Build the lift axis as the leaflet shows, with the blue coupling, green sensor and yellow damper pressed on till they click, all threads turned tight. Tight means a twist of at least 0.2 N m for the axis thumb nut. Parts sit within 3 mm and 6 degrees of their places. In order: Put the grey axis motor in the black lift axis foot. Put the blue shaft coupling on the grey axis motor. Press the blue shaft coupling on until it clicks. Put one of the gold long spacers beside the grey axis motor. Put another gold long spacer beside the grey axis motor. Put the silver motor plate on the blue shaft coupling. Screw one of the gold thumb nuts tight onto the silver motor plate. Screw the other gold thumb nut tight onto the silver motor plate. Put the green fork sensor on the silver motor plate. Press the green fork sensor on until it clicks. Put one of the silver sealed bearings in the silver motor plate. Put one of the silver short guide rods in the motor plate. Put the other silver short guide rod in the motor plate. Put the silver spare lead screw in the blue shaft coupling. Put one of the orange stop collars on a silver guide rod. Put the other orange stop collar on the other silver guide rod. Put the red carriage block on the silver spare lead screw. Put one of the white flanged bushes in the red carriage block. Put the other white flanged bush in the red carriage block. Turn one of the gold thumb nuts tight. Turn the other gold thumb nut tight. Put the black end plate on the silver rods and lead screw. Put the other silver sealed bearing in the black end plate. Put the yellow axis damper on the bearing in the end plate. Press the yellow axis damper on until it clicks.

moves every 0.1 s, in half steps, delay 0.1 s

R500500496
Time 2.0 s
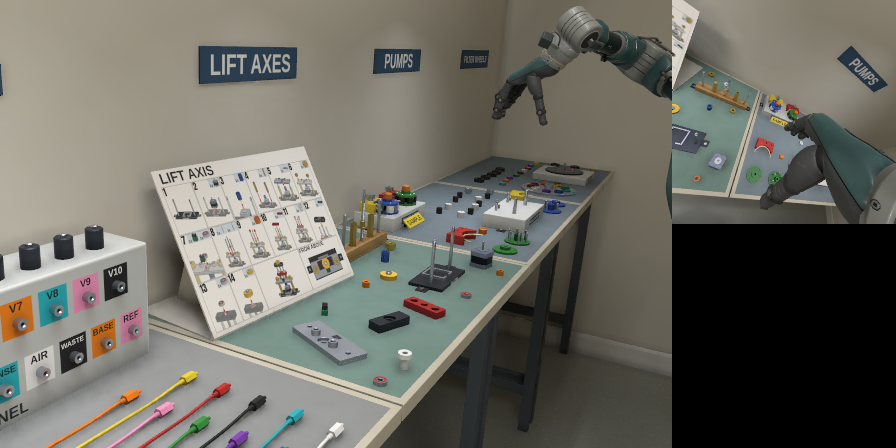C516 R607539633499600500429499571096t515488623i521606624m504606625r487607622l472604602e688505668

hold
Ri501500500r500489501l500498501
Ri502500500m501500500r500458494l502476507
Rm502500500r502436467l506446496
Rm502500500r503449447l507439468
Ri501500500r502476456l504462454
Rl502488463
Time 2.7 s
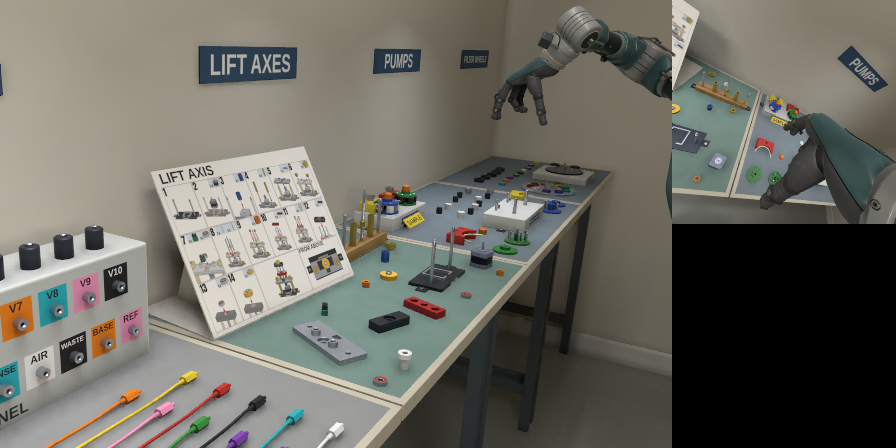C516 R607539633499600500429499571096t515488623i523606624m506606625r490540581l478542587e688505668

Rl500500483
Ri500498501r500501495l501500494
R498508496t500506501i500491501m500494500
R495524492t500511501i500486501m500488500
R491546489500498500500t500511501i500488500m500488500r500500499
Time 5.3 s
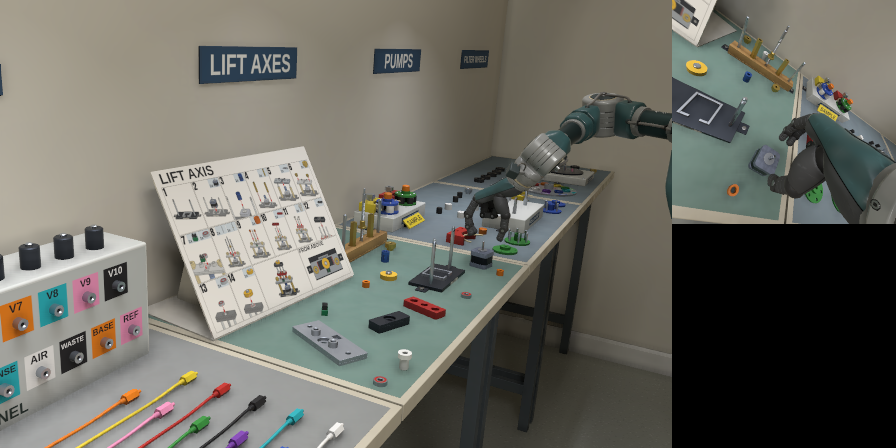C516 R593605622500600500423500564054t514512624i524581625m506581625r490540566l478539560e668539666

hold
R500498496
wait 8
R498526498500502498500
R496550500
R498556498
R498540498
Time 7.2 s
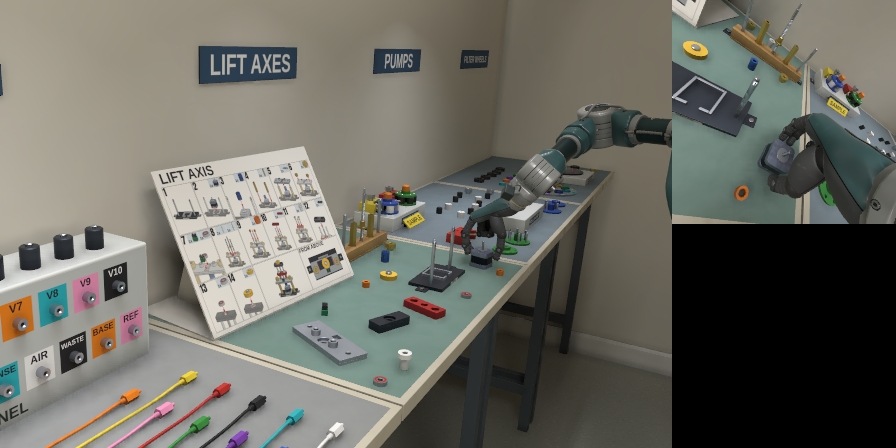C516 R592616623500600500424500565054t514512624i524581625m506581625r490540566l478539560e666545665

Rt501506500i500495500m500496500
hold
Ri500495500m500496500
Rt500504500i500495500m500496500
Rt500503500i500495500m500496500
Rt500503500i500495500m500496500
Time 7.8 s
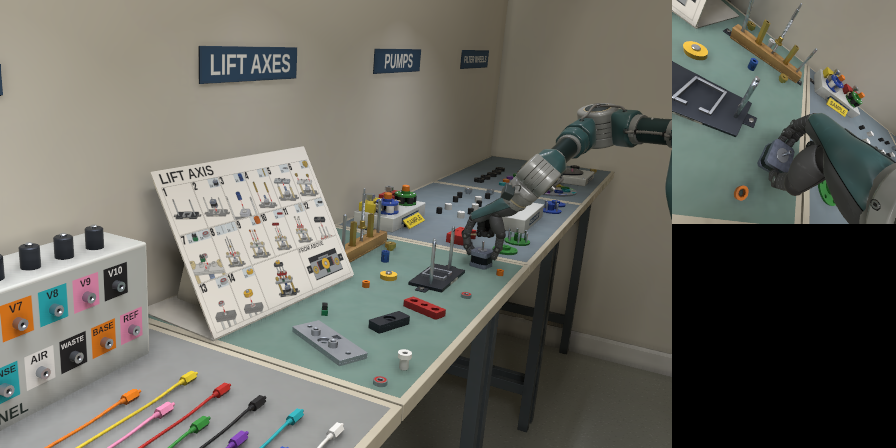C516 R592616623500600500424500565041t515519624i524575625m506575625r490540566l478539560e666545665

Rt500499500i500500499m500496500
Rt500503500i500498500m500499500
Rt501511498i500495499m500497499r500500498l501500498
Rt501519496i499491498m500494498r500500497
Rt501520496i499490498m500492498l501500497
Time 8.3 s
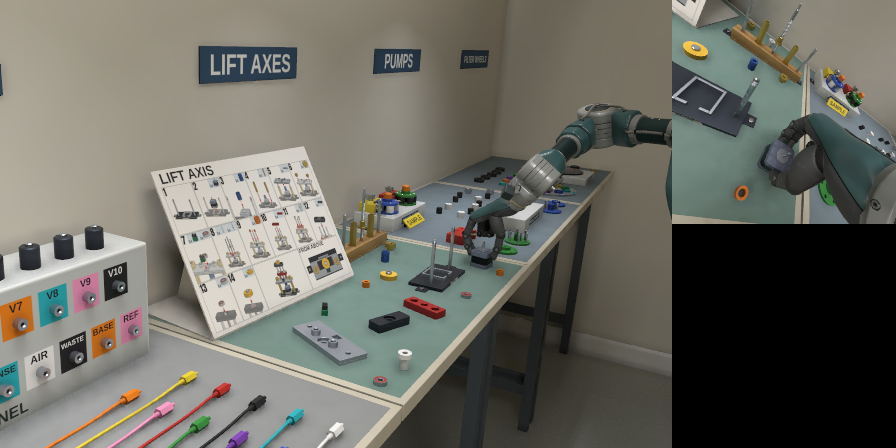C516 R592616623500600500424500565038t515520624i524573625m506573625r490540565l479539559e666545665

Rt501520496i499489498m500491498r500500497l501500497
Rr500500497
Rr500500497l500500498
Rt502520495r500500497l500500498
R500496498t502517496i499491498m500493497l500500498
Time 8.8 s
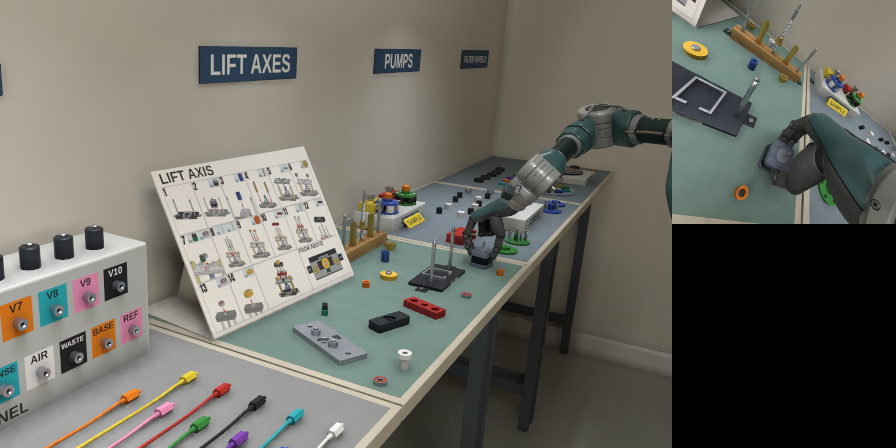C516 R592616623500600500424500565037t515520624i524572625m506573625r490540561l479539555e666545665

R500488498t502516497i499492499m500493498r500501497l500501498
R497468512500514500500t502514497m500494498l500501498
R489440539502538500500i499493499r500501498
R482418559502558500500t501513498m499495499r500501498l500501499
R478414566500564500500t501512498l500501499
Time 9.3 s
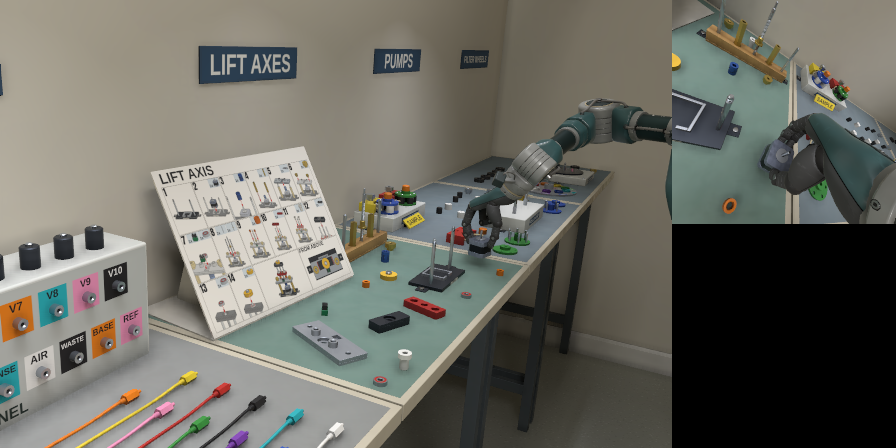C516 R591608628500600500436500577037t515520624i524572626m507573625r490541557l479540552e666542665

R478414564500564500500r499501499
R480416565502564498500r499502499l500501499
R484424557502558498500
R487440545502544500500t501512498
R492462527500528500500
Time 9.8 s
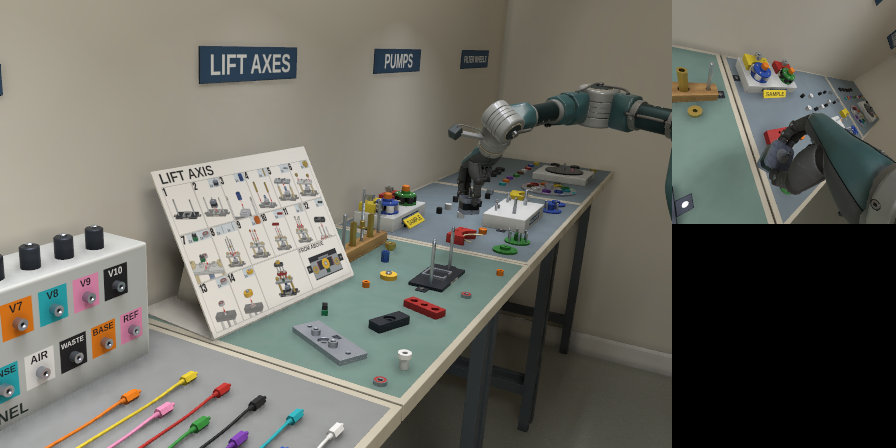C516 R586588645501600499485501599037t515520624i524572626m506573625r490543556l478542551e662533661

R497482510
hold
R500498498502500500500
hold
hold
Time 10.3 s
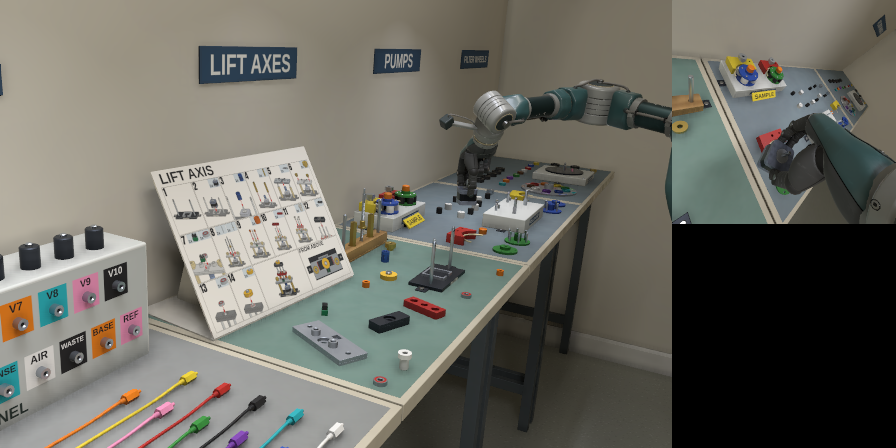C516 R585585647501600500494501600037t515520624i524572626m506573625r490543556l478542551e661531660

B501503502
B504512508
R500498496 B508525517
B512538527
B515549535
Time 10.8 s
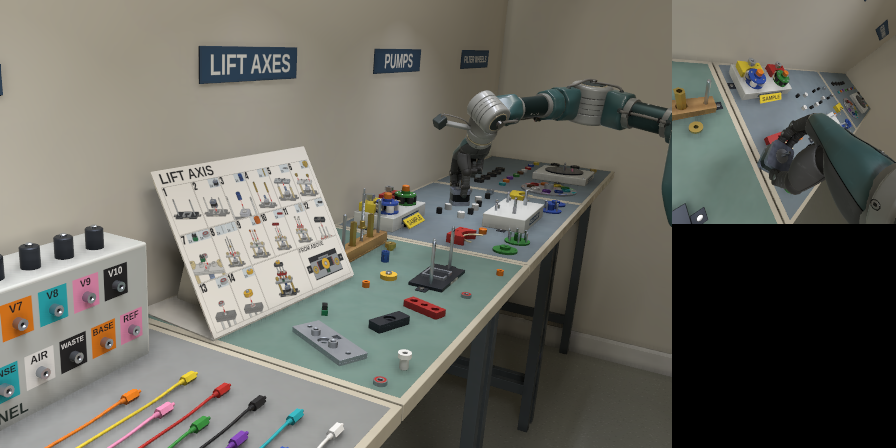C516 R577585642500600499491501600037t515520624i524572626m506573625r490543556l478542551e654531657

B517558540
B519562542
B519563543
B518561542
B516556539
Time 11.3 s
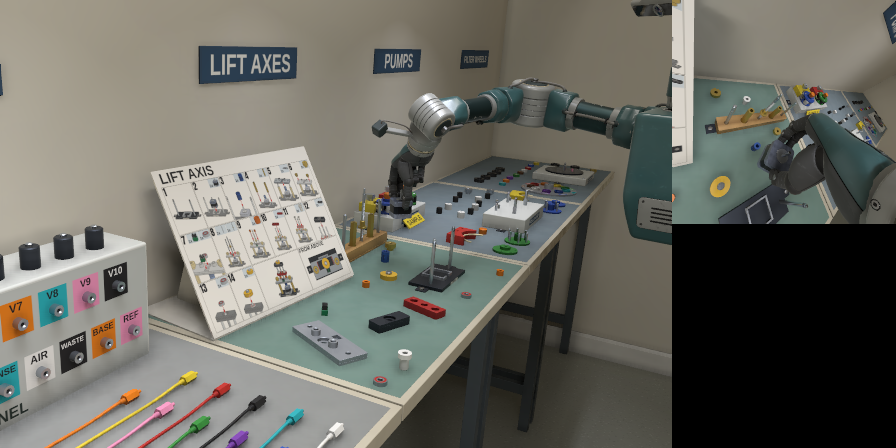C516 R534585603501600500475500597037t515520624i524572626m506573625r490543556l478542551e606531629

B514548533
B511537526
B507525518
B504511509
hold
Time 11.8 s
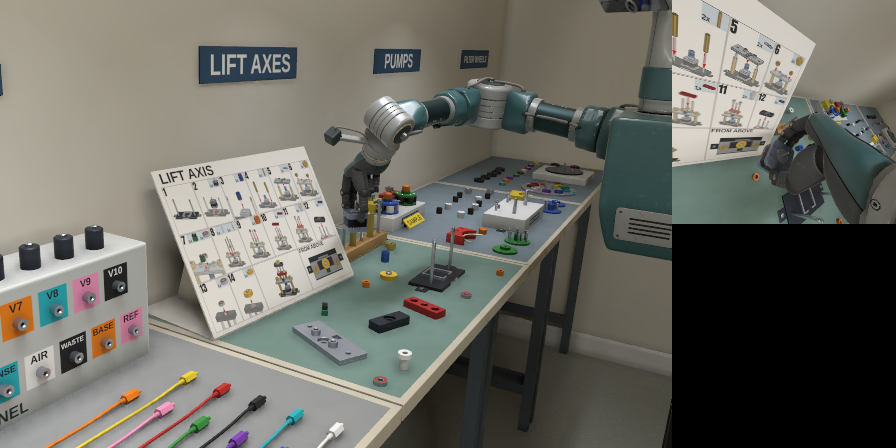C516 R515585579501600500467500594037t515520624i524572626m506573625r490543556l478542551e585531613

hold
hold
hold
hold
hold
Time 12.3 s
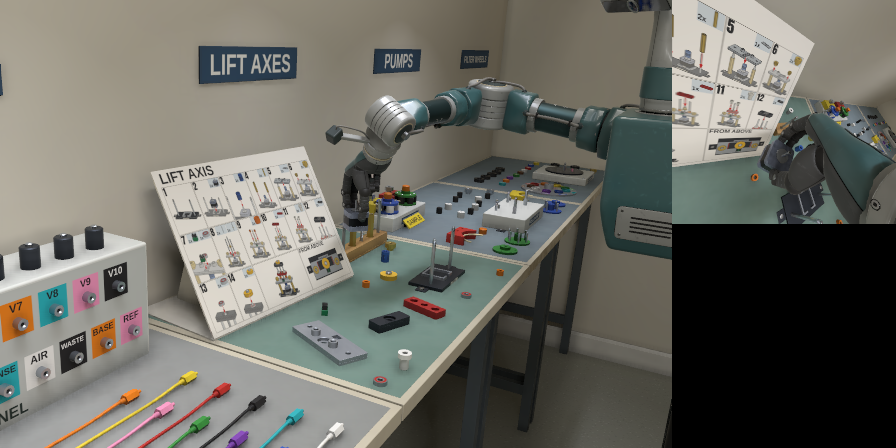C516 R516585580501600500467500594037t515520624i524572626m506573625r490543556l478542551e585531613

hold
hold
R507506504500514500500e499492496
R514518511500528500500e494486489
R522530521500546500500e493488486
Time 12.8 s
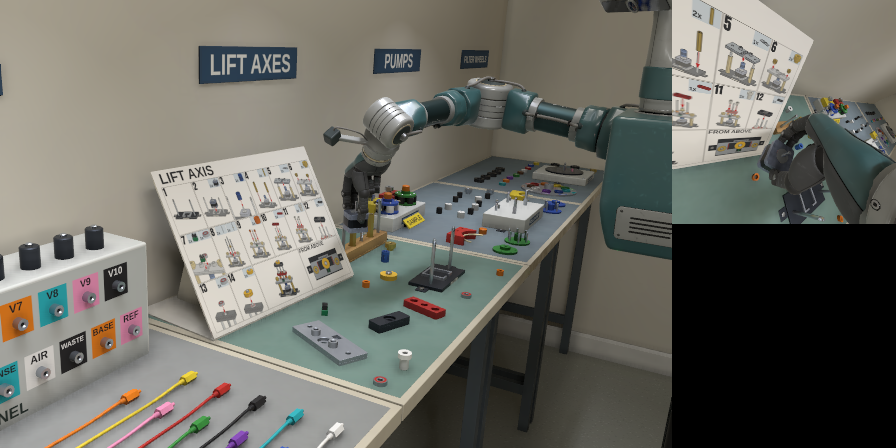C516 R516586581501600500473501596037t515520624i524572626m506573625r490543556l478542551e584531612

R527538526500560500500e491492484
R530544531502568500500e490496481
R530544531502568500500e488498481
R532542531500568498500e492512490
R535540530500568498500e495514495
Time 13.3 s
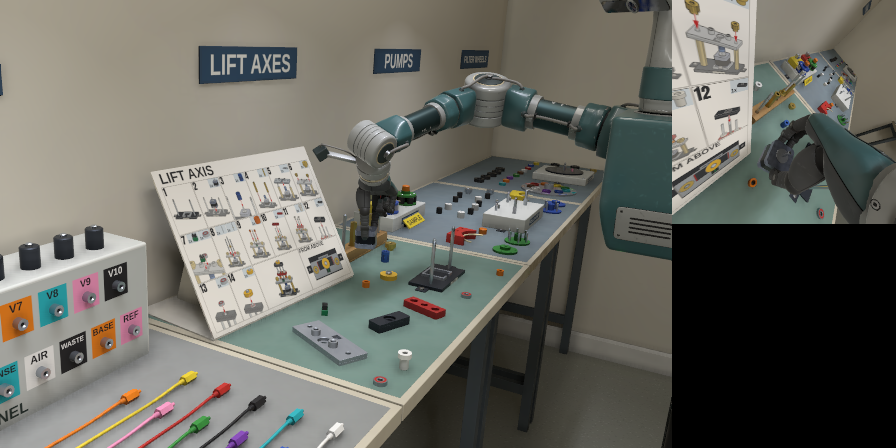C516 R523597589500600500526500596037t515520624i524572626m506573625r490543556l478542551e583528609

R539540529500568500500e499518504
R543534528502566500500e505520513
R550526525500566500500
R555516520500568500500
R563506513500568498500e522502533
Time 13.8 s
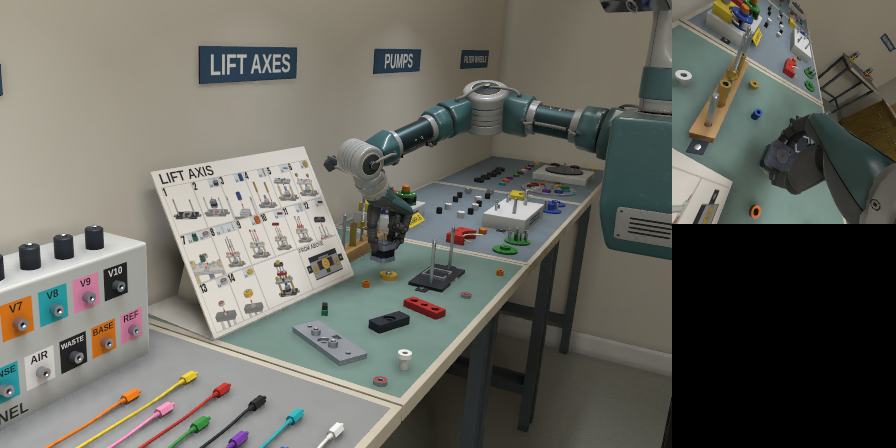C516 R534607596500600499577501564037t515520624i524572626m506573625r490543556l478542551e584533612

R564498508500568498500e527484535
R563488503502566500500e530468533
R564482499500566500500e538474541
R564480495500568498500e545482547
R564486495500568498500t500511498m501495498e554492553
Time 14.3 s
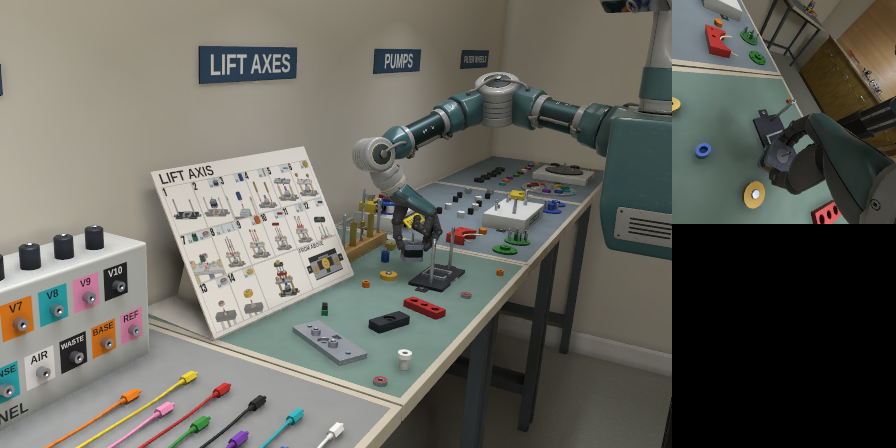C516 R550605598500600500600500510037t515520624i524572626m506573625r490543556l478542551e592529622

R560500495500568498500e558502553
R556514496500566500500e560518554
R538522496500554500500e547526541
R519524496500540500500e529522525
R503514495500522500500
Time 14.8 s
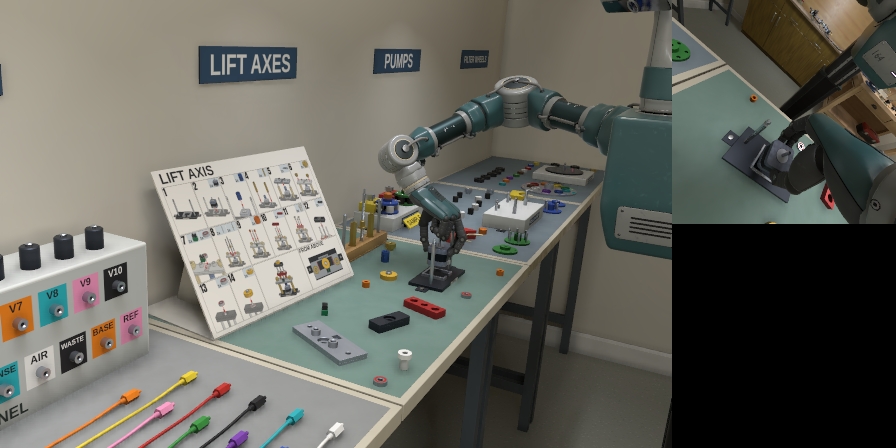C516 R563608598500600500590500456037t515520624i524572626m507573625r490543556l478542551e606531635

R501504496
hold
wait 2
R500498498
hold
hold
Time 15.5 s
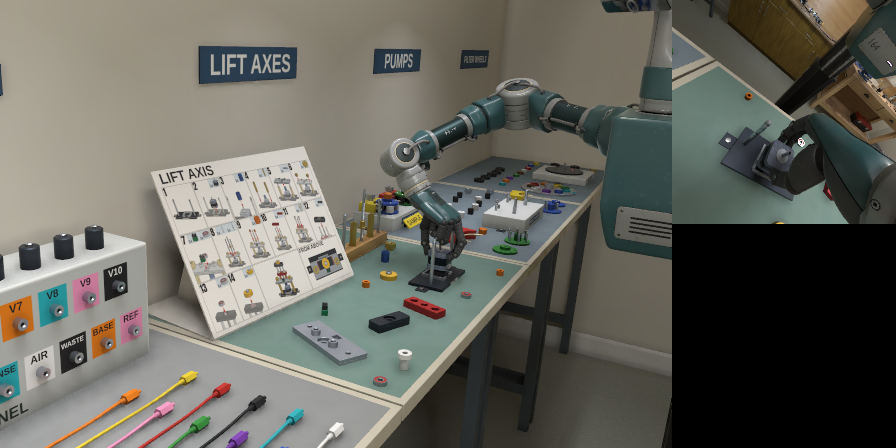C516 R563610598500600500587500451037t515520624i524572626m507573625r490543556l478542551e607532636

hold
Rt502512498i499494499
hold
R501498496
R499502494502502498500
R498506491
R498508491502502500500
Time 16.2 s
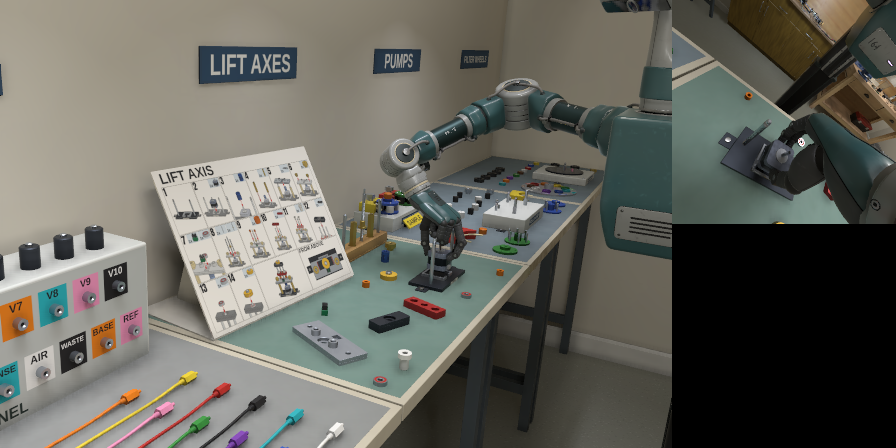C516 R563610597500600500587500451037t516520624i524572626m507573625r490543556l478542551e607532636

R499508494502502500500
R501508496
R500510498
R500508498
hold
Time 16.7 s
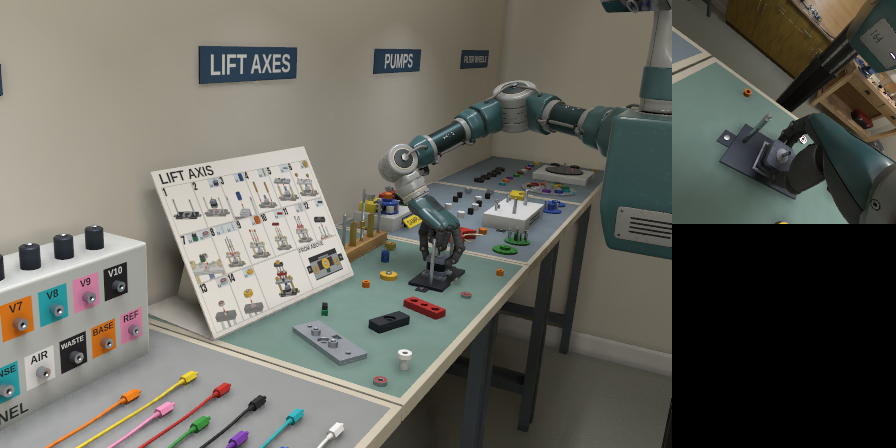C516 R562613597501600502586500449037t516520624i524572626m507573625r490543556l478542551e606534635

hold
hold
R503500497
R503504497502500502500t500509499i499495499m499497499
Rt500503500i500498500m500499500
Rt500499500i500501500m500501500
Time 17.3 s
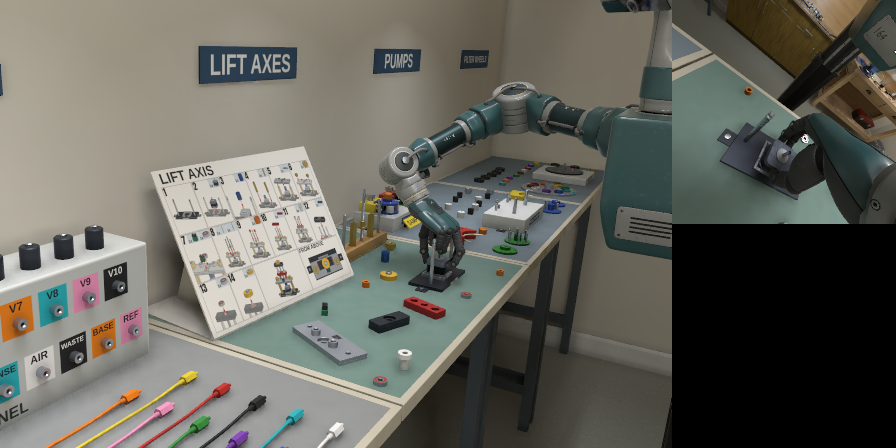C516 R563614597500600502586501450038t515520624i524572626m506573625r490543556l478542551e606534635

Rt500499500i500502500
Rt501498500i500502500m500502500
Rt501498500i500502500m500502500
R501500496t500495500i500506500m500505500r500499501l500499501
Rt499497500m500504500r500499502
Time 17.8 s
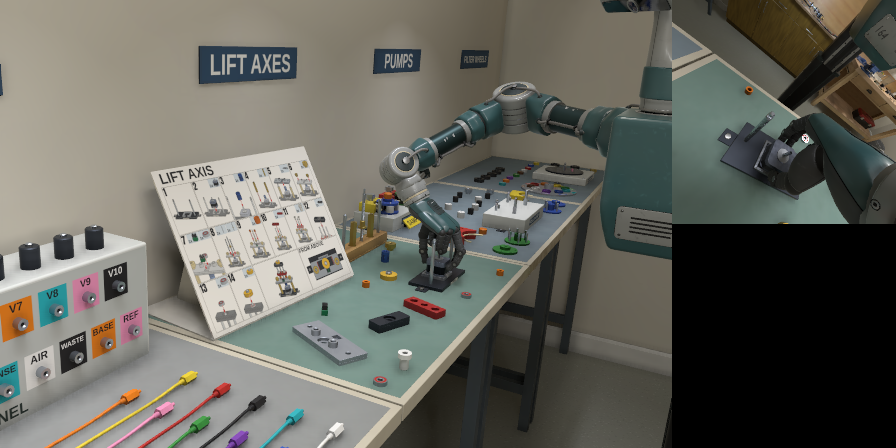C516 R563615597500600502586501450043t516517625i524575626m507576625r490543556l478542551e606534635

Ri500503500r500498506l501498505
Rr500499504l501499504
Rr501497504l501499506
Rr500499505
Rl501499504
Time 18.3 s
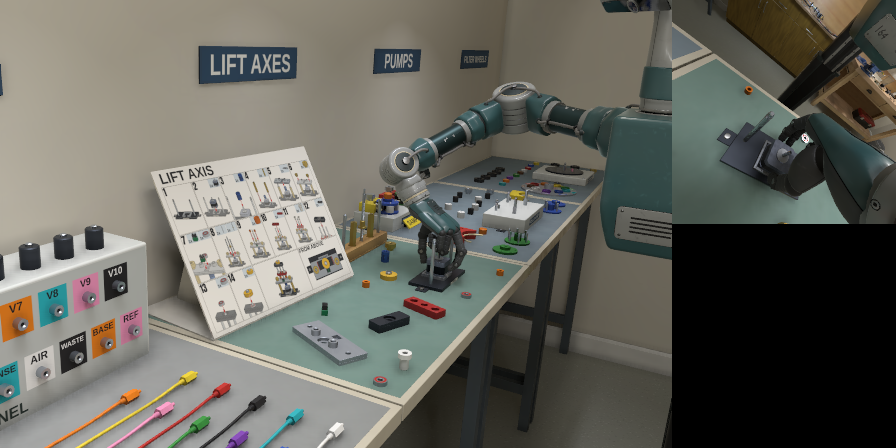C516 R563615596500600502586501450050t515514625i524579626m507579625r490540562l478540557e606534635

Rl500500502
hold
R502498498r500500501
R500490498
R500476500
R500450498
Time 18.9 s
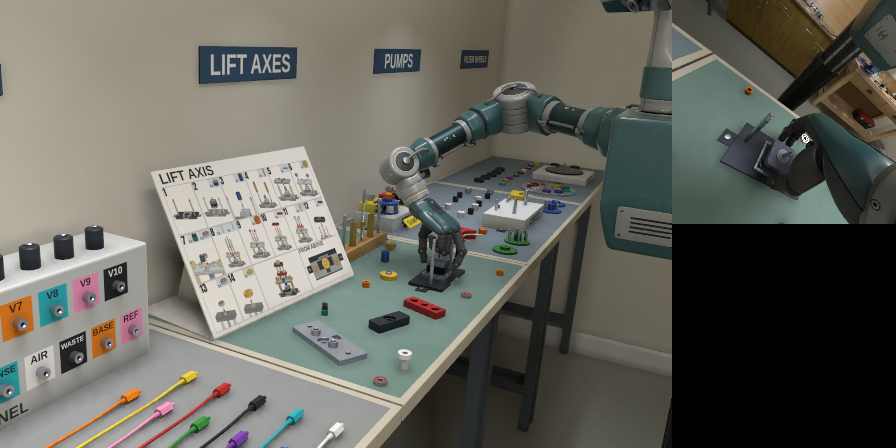C516 R563614597500600502586501450050t515514625i524579626m507579625r490540566l478539560e606534635

R500434498
R500450498
hold
hold
hold
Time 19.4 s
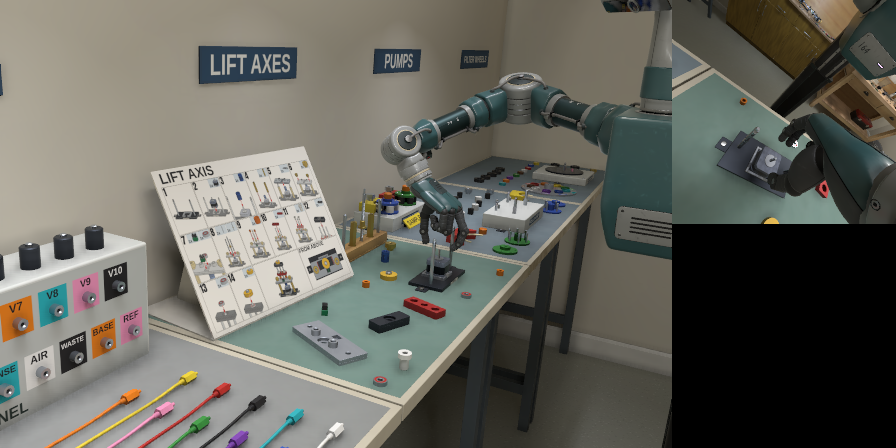C516 R563603597499600502586502449050t515514625i524579626m507579625r490540566l478539560e608529636

hold
Rt500497500i499504500m499496499
Rt500489501i497513501m498483489
Rt500480500i494521499m499470471
Rt500478498i494521497m500470458
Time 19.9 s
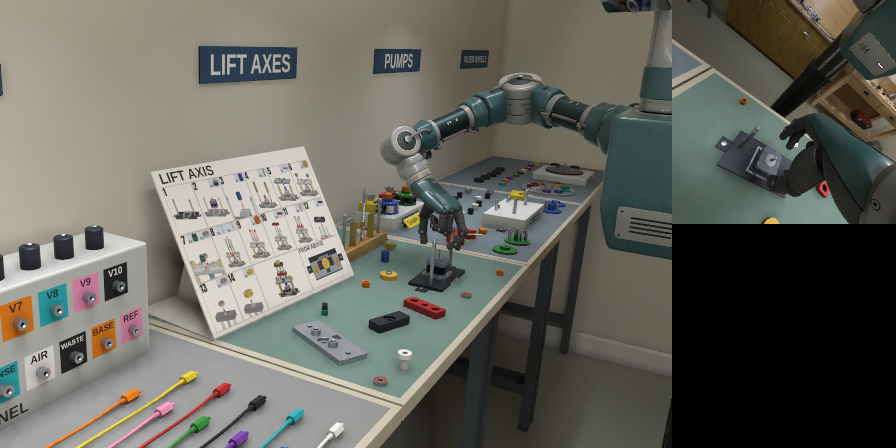C516 R562604597500600502586501449055t515508625i522588627m505567619r490540566l478539560e608529636

Rt500484498i494513497m502484464
Rm501494479
Rm500499491
hold
Rm500500498
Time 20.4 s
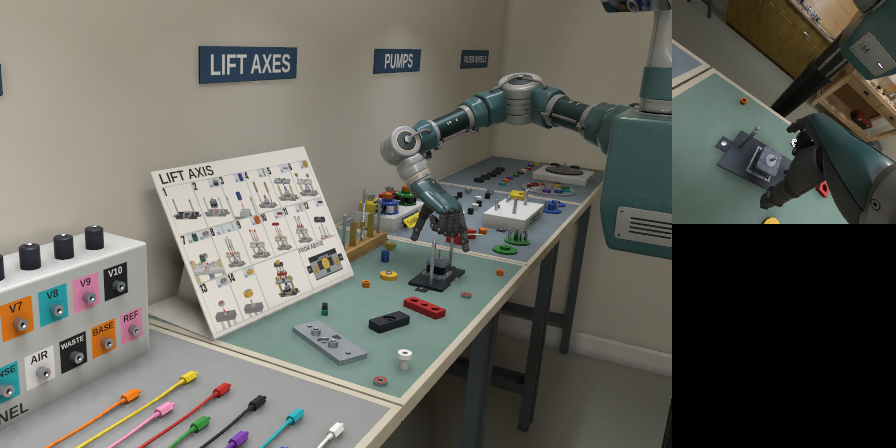C516 R562604597500600502586501449071t515488623i515605624m506544575r490540566l478539560e608529636

hold
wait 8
R488488510t500507502i500492502
R472480525t500513502i500487502
R447486546t500516501i500484501
R432500561500496500500i500488500
